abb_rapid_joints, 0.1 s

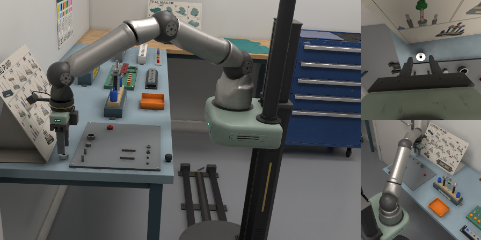R joints -33 60 1 56 -1 64 34, 615 381 35, 0 0 -100, 0 -100 0, 42. Torso joints 544. Base. Camera 348 1527 598, -7 -93 -37, -100 4 7
MoveAbsJ [-33.1,60.4,0.9,55.5,-1.0,63.9,33.8], vmax, fine, tool0;
g_MoveTo 42.4;
Set_torso [544.2];
Set_base [0.0,0.0,0.0];

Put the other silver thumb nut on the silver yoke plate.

MoveAbsJ [-33.1,61.0,0.9,55.6,-1.0,63.3,33.8], vmax, fine, tool0;
Set_base [0.0,0.1,0.0];
